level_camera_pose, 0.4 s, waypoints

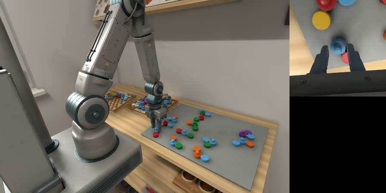R 19 484 671, -1 100 0, 65 0 -76, 33. Base. Camera 524, -4 41 91, 100 9 0
R505621418499600500565500424033 B500500500

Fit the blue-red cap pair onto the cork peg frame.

R505622418499600499565500424000 B501500500
